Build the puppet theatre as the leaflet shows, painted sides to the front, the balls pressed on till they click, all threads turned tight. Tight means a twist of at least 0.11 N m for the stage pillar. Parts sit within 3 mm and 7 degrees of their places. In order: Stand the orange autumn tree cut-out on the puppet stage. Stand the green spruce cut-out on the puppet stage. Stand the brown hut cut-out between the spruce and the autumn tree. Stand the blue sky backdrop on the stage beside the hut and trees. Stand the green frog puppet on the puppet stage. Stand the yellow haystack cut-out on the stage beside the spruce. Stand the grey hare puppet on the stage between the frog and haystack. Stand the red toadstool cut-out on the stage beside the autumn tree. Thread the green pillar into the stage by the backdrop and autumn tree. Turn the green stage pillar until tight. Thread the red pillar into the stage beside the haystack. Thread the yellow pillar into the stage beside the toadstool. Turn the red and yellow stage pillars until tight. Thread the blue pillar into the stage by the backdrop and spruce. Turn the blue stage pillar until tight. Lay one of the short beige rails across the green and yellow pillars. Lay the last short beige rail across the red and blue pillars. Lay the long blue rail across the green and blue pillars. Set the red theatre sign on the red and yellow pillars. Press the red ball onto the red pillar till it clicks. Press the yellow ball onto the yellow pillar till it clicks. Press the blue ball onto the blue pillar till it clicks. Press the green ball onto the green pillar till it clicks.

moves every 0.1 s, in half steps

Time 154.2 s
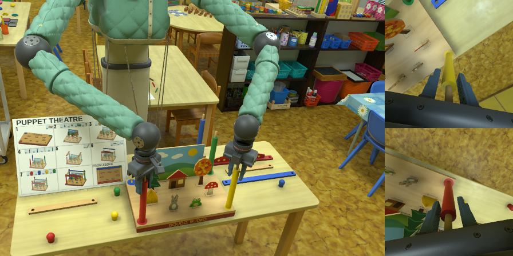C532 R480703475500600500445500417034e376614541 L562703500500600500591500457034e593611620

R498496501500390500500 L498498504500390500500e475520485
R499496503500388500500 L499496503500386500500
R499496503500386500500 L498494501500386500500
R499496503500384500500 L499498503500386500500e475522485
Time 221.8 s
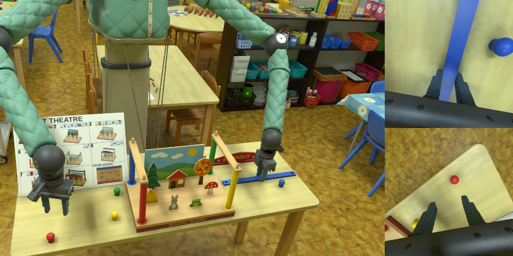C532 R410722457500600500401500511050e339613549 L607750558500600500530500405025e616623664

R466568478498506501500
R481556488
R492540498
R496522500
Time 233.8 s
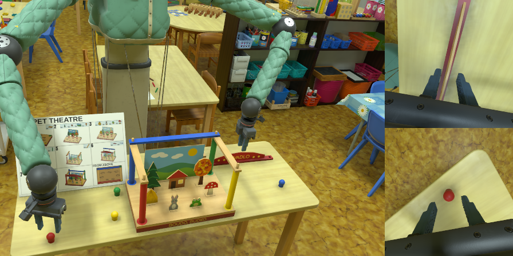C532 R406736453500600500401500513050e346620550 L585730588500600500528500404032e628609689

L494496501
hold
hold
hold
L498518501e491512473
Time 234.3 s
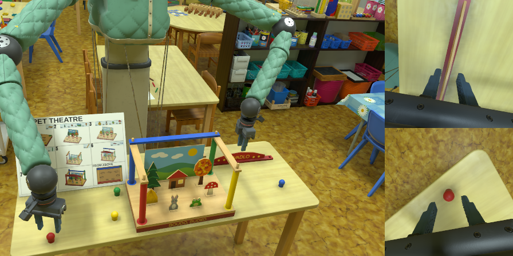C532 R405736453500600500401500513050e346620550 L585730588500600500528500404032e628609688

L498538501502500499500
L497550499
L498550501
L498538501
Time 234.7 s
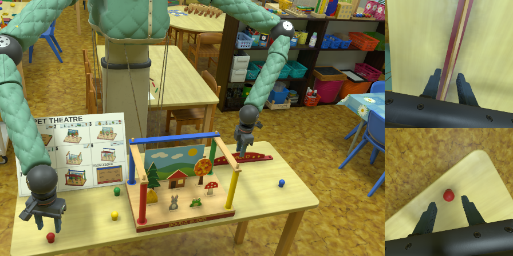C532 R406736453500600500401500513050e347620550 L585740588500600501528501404032e626613685

L499522503
L498510501
hold
hold
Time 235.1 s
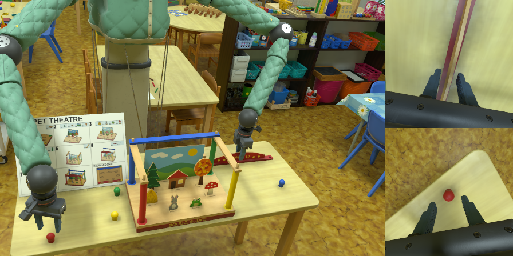C532 R405736454500600500401500513050e346620550 L585743588500600501528500404032e625615684

L499496503499500498468
hold
hold
L498496501
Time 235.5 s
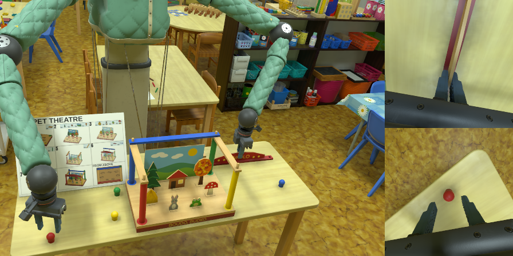C532 R405736453500600500401500513050e346620550 L585743588501600500528500404004e626615684

hold
hold
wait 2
L498476501
L498452501
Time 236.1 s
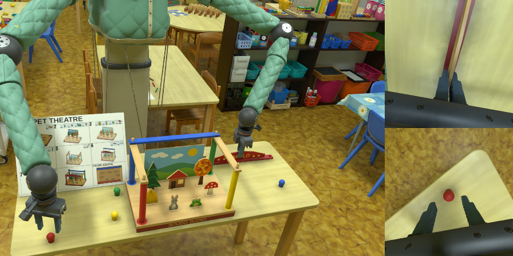C532 R406736453500600500401500513050e346620550 L585741588501600500528500404004e626614684

L498422501
L497400499e516456507
L495384496
L493382492
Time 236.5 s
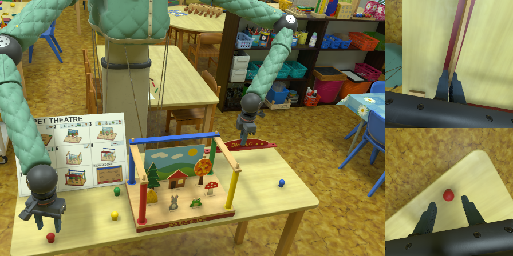C532 R405736454500600500401500513050e346620550 L584720587501600500528500404004e629605689

L489380488
L487382485
L482382476e505464481
L478388469
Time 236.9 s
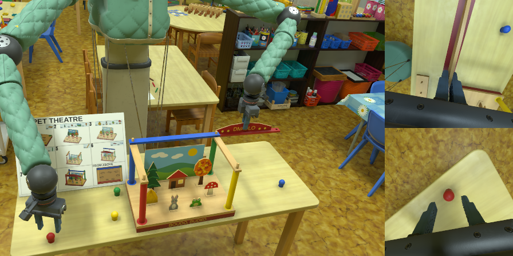C532 R405736454500600500401500513050e346620550 L582697583501600500528500404004e632597691

L473392458
L465400448
L456416433
L447430420
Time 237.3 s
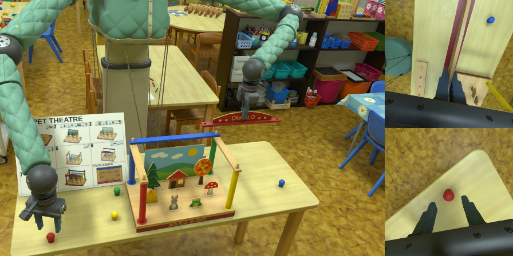C532 R405736454500600500401500513050e346620550 L574678571501600500528500404004e631592683

L442444411e472498387
L441454410
L439456406
L438458409
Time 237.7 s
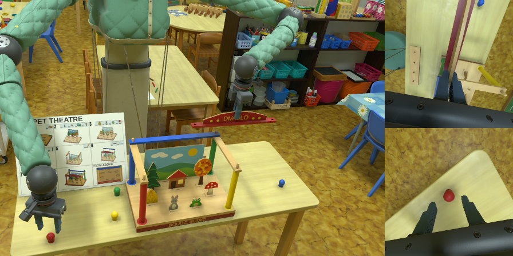C532 R405736453500600500401500513050e346620550 L562669552501600500528500404004e626592663

L440456408
L442458411500498500500e449496391
L442458409e443492390
L441460407e437496391
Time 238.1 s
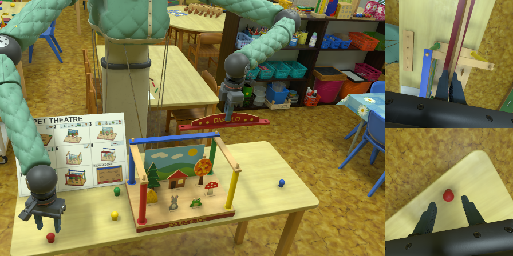C532 R405736453500600500401500513050e346620550 L551662535500600501529501404004e616590643

L440464405e432500394
L438466404497500499500e424502393
L439474406e419502397
L441482407e414504400
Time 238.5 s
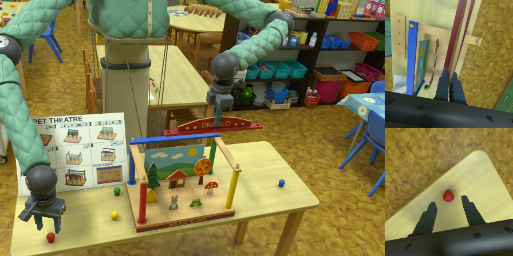C532 R405736453500600500401500513050e346620550 L536656512501600501529500404004e603589624

L439492403498498501500e408504401
L442508409
L446532415
L456556428
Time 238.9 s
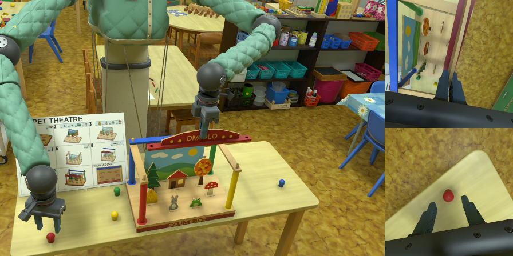C532 R405736453500600500401500513050e345620550 L524660493500600501530501405004e586590607

L472572452
L485576474
L496566493e454538476
L501546502
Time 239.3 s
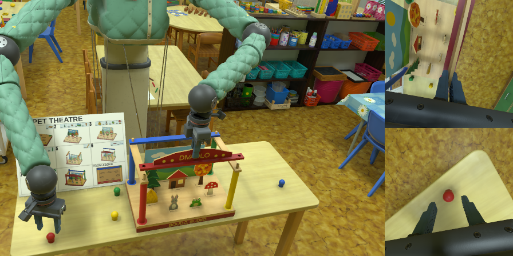C532 R405736453500600500401500513050e345619550 L521673488500600501530500405004e577598602

L504522502
L500510504
L499500503
hold
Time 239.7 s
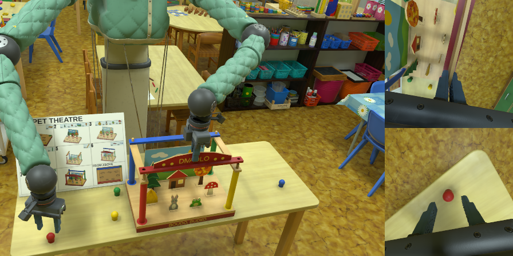C532 R405736453500600500401500513050e345619550 L521677487501600500530500405004e576599601

hold
hold
L502494503
hold
L503494505
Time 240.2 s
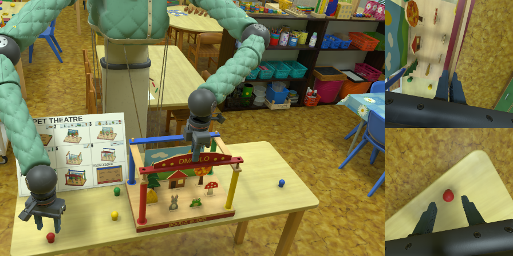C532 R405736453500600500401500513050e345619550 L521677487500600500530500405004e576599601

hold
hold
L502496503
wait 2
L502502503
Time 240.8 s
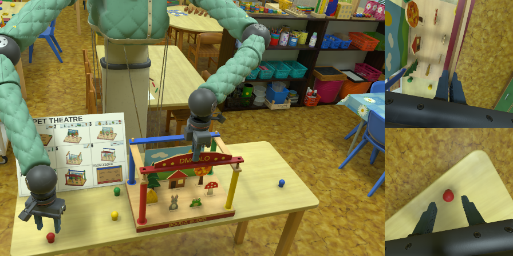C532 R405736453500600500401500513050e346619550 L521676488500600500530500405004e576599602

L504508502
L504510502
L502508503
L500510504
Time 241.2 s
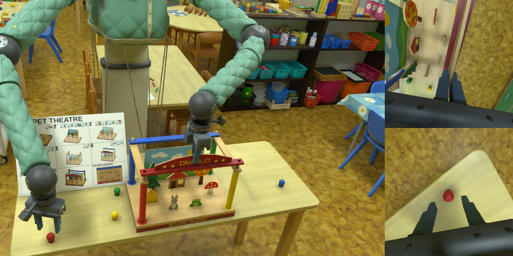C532 R405736453500600500401500513050e346619550 L521679488500600500530500405004e576600602

L500512504
L502508503
hold
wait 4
L501498502
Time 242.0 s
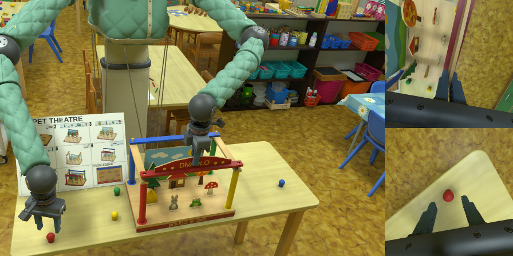C532 R405736453500600500401500513050e346619550 L522681488500600500530500405004e575601602

hold
hold
L500496504
hold
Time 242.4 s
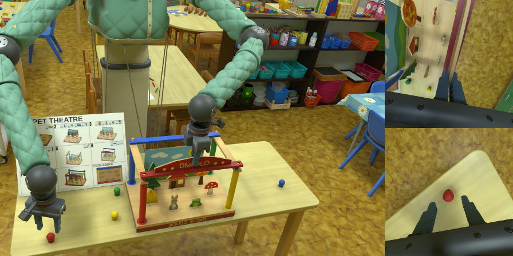C532 R405736453500600500401500513050e346619550 L521681488500600500530500405004e575602602

L500498504
L502506503
L501512502
L501514502
